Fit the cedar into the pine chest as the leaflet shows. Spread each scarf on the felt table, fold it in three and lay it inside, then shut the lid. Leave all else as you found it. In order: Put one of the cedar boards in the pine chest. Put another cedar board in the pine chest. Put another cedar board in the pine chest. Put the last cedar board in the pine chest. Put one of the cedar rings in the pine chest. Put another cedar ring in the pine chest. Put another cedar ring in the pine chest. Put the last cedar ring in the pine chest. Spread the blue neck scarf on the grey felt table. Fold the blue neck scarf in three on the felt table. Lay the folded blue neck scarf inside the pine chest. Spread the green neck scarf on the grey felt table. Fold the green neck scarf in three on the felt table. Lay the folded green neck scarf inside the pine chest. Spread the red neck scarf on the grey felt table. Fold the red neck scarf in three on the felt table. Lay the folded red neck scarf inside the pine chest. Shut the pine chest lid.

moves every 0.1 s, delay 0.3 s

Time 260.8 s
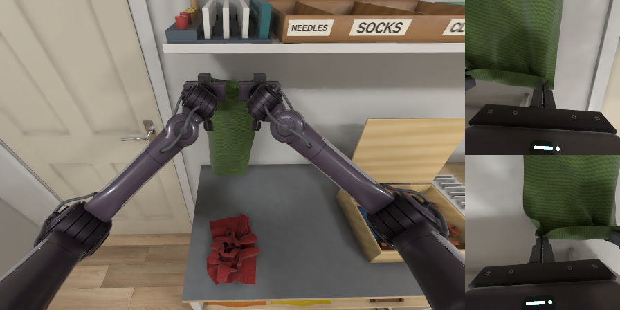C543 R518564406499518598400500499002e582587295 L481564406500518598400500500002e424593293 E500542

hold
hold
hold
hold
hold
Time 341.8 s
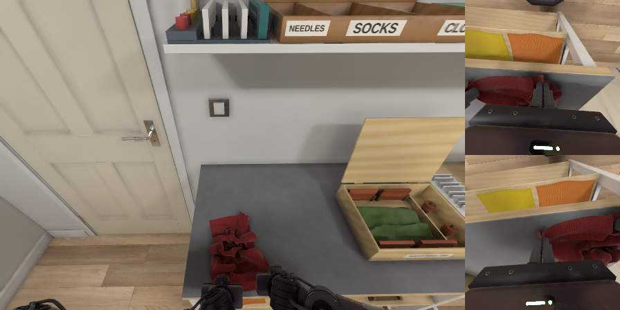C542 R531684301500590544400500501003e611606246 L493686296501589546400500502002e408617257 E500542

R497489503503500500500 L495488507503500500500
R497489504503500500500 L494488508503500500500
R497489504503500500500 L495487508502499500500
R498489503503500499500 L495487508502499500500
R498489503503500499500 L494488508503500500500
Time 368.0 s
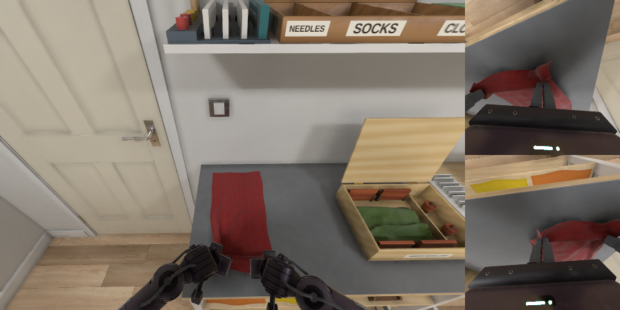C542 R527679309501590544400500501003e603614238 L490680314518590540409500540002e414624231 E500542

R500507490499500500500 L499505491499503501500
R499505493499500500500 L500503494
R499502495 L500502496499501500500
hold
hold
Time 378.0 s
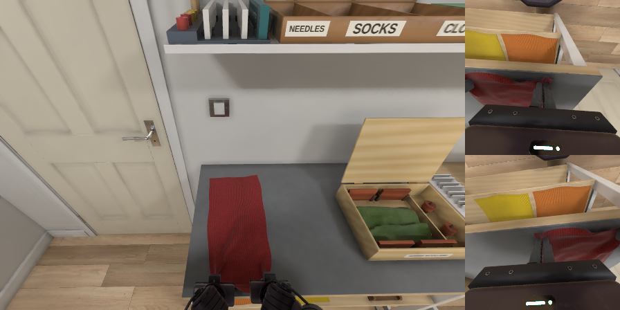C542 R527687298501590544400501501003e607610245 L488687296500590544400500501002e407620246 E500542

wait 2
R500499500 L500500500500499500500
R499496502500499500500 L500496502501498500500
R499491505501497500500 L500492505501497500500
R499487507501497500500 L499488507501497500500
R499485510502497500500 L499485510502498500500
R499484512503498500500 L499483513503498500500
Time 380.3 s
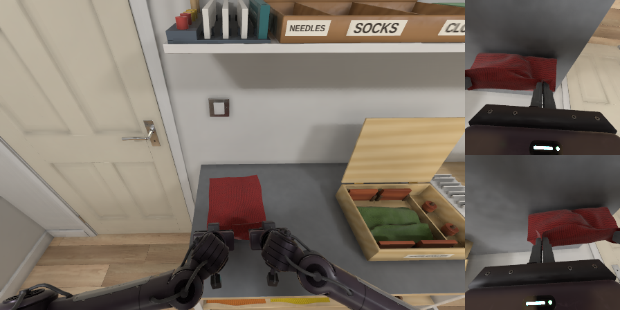C542 R525657328497579562400500496003e604612247 L486657327497579561400500496002e407614261 E500542

R499480521504500500500 L500480520504499500500
R499480520504500500500 L499479520504500500500
R499479520504500500500 L499480519504500500500
R499479519504500500500 L499480519504500500500
R499480519504500500500 L499480520504500500500
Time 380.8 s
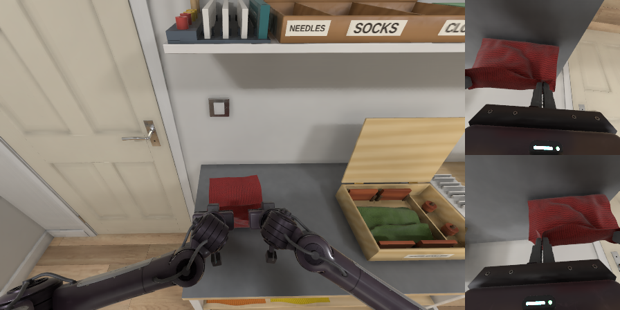C542 R525645341497573568400500496003e598616250 L486645340497573568400500495002e409613265 E500542

R499480520504500500500 L499480520504500500500
R499479521505500501500e491501513 L500479519505500500500
R499479520505500501500e492500513 L500479519505500501500
R500479520504500500500e491499513 L499479520504500500500
R499479519504499500500 L499480520504500500500
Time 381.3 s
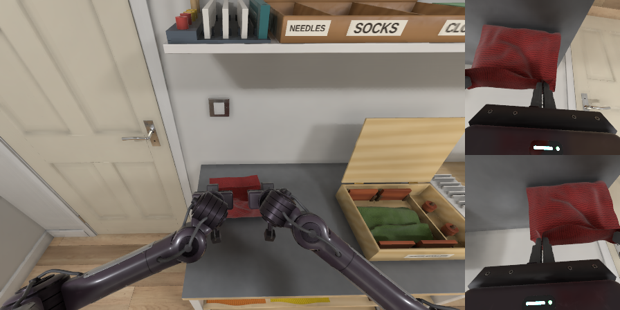C542 R525635352497569573400500496003e593617254 L486635350497569573400500495002e413614267 E500542

R499480519504500500500 L499480519504500500500
R499480519504500500500 L499479519504500500500
R499480519504500500500 L499480518504500500500
R499483515504500500500 L499484515504500500500
R499488510 L499488510
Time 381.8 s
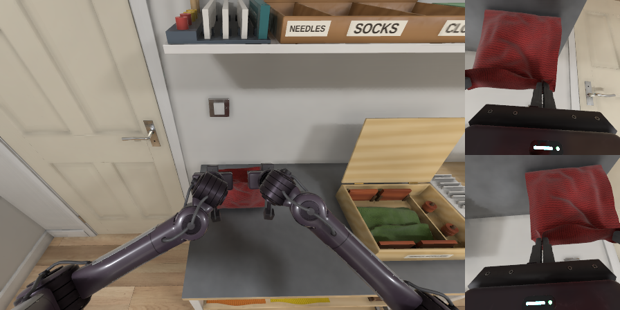C542 R524624363497563578400500496003e589617261 L485624361497563578400500495002e417614271 E500542

R500493504 L500493504
L500497500
R500499499
hold
hold
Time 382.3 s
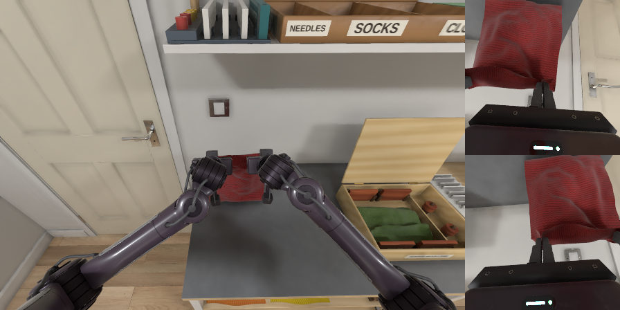C542 R524617370497559581400500496003e586616266 L485617369497559581400500496002e420613273 E500542

hold
hold
hold
hold
hold
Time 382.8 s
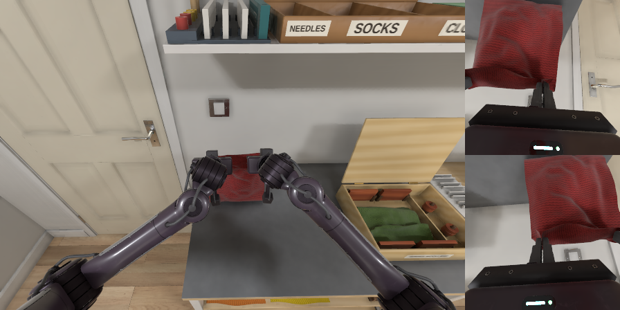C542 R524617371497559581400500496003e586616266 L485617369497559581400500496002e420614273 E500542

hold
hold
hold
hold
hold
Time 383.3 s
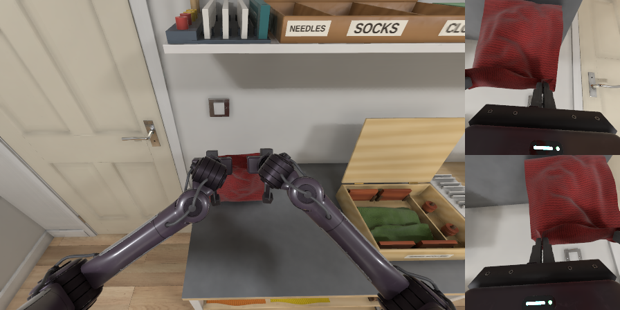C542 R524617371497559581400500496003e586616266 L485617369497559581400500496002e420614273 E500542

hold
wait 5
R499503503 L500502504
R499507508499500500500 L500506509499500500500
R499511514498500500500 L499511514498500500500
R499514519497500500500 L499515518498500500500
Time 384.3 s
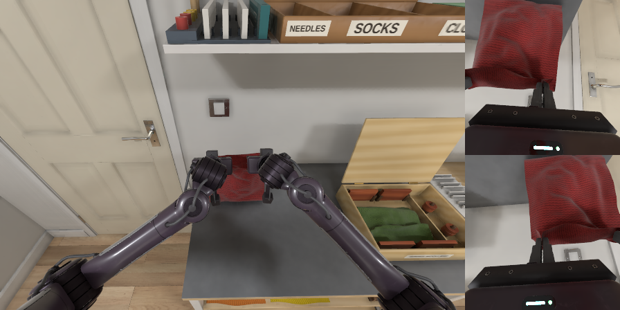C542 R524617371497559581400500496003e586616266 L485617369497559581400500496002e420614273 E500542

R499516519497500500500 L499517519497500500500
R499517518498499500500 L499517518497500500500
R499518517497499500500 L499517517497500500500
R499517517497500500500 L499518516497500500500
R499517517497500500500 L499518516497500500500
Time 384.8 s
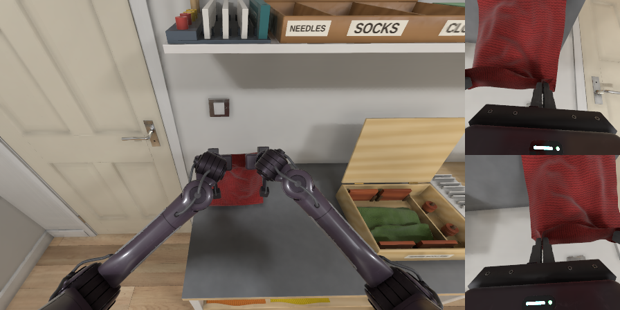C542 R523625380497563578400500496003e581615270 L485625379497563578400500495002e429617272 E500542

R499518517497500500500 L499517517498500500500
R499518517497500500500 L499517518497500499500
R499518517497500500500 L498518517497500499500
R499517517497500500500 L499518517497500500500
R499517517497500500500 L499518517497500500500
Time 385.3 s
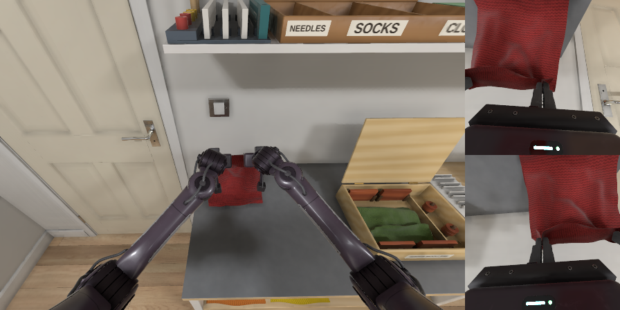C542 R523636391497568573400500496003e574614276 L484637390497568573400500495002e439617274 E500542

R499518517497500500500 L499517517497500500500
R499518517497500500500 L499517517497500500500
R499517517497500500500 L499517517497500500500
R499517517497500500500 L499518516497500500500
R499517517497500500500 L498517516497500499500
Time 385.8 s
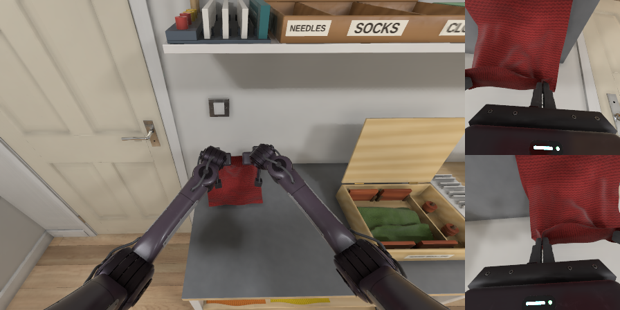C543 R523646401497572569400500496003e568610282 L484646399497572569400500495002e445614278 E500542

R499517516498500500500 L499516516497500499500
R499513512498500500500 L499513513498500500500
R500509507 L499509508499500500500
R500503502 L499503502
L499499498
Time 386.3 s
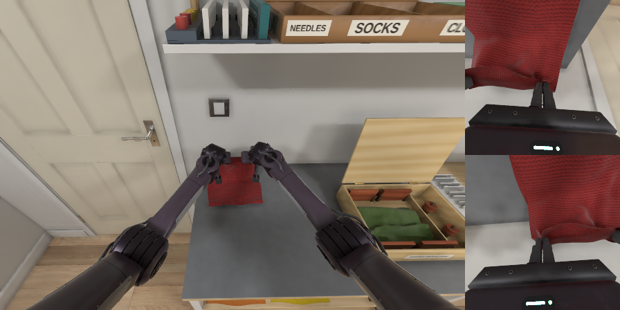C543 R522656411497576565400500496003e558602290 L483656409497576565400500495002e453605287 E500542

hold
hold
R501499498
hold
hold
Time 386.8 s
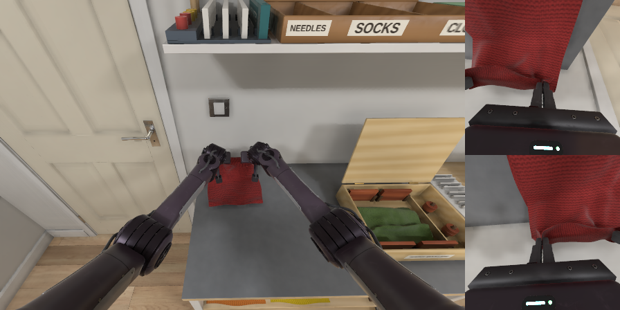C543 R522658412497576565400500496003e554599293 L483658411497576565400500495002e455601290 E500542

L499498497
hold
hold
hold
R500502495499499500500 L499502494499500500500
R500506491498499500500 L499506491498499500500
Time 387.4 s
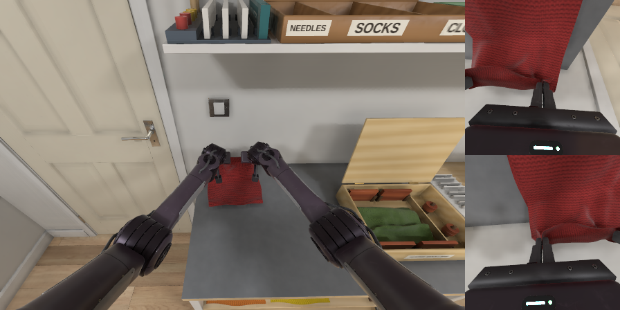C543 R522658412497576565400500496003e554598293 L483658411497576565400500495002e455601290 E500542

R500511487498499500500 L499510487498499500500
R500513485497499500500 L500512483498499500500
R501514482496499500500 L499514481497499500500
R500512481496499500500 L499513481496499500500
R500513479496500499500 L499512480495500500500
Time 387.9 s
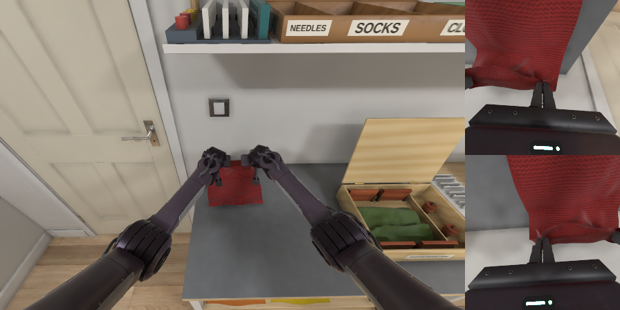C543 R522662409496578562400500495003e555600291 L483662407497578562400500495002e455603288 E500542

R501512480496500499500e505505496 L500512479495500500500
R501511480495500500500 L500511480496500499500
R501511480495500500500 L500511480496500499500
R501512479495500500500 L500512480495500500500
R501512480496500500500 L500512480495500500500
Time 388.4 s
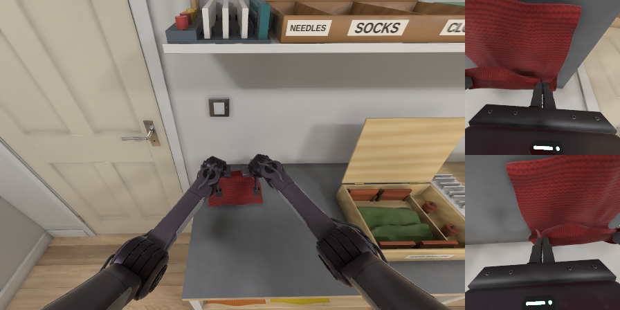C543 R522669399497583556400500494003e559606287 L483670397497583556400500494002e453609283 E500542

R501511480496500500500 L500511480495500500500
R501511480495500500500 L500511480496500500500e496505494
R501509482496500500500 L500510481497499500500
R500508485498500500500 L500508484497500500500
R501508485498500499500 L500507485497500500500
